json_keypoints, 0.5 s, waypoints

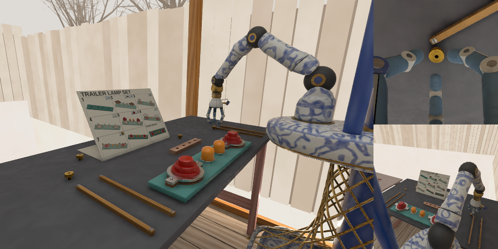R 572 -120 52, 0 0 -100, -49 87 0, 37, tips 0 -26 146, 23 13 146, -23 13 147. Base. Camera 55 1001 319, 53 -82 -23, -83 -55 3
{"arm": {"points": [571.6, -120.7, 171.5, 585.6, -144.9, 51.4, 557.9, -95.5, 51.6], "thumb": [0.0, -26.4, 146.5], "index": [22.8, 12.7, 146.2], "middle": [-23.0, 13.2, 147.0]}, "base": [0.0, 0.0, 0.000]}

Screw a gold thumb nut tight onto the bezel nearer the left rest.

{"arm": {"points": [571.0, -118.0, 142.3, 585.4, -142.5, 22.2, 557.3, -92.5, 22.3], "thumb": [0.0, -26.4, 147.2], "index": [23.2, 12.8, 146.3], "middle": [-23.0, 12.9, 146.8]}, "base": [0.0, 0.1, 0.000]}
